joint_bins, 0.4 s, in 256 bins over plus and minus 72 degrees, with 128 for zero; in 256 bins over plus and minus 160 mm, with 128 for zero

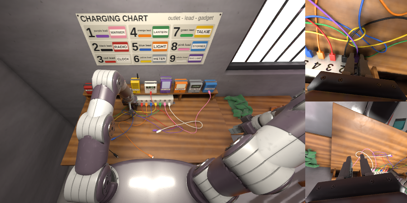R joints 57 12 21 113 29 41 -108, 296 -417 1027, 24 21 -95, -48 87 8, 26. L joints -5 60 0 93 -8 10 13, 571 150 860, 29 0 -96, -1 100 0, 16. Torso joints 751. Base. Head 0 52. Camera 18 -2 1620, 61 0 -79, 0 -100 0

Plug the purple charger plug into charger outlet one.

128 128 128 128 128 128 129 70 128 131 126 122 131 132 124 0 128 128 128 128 128 128
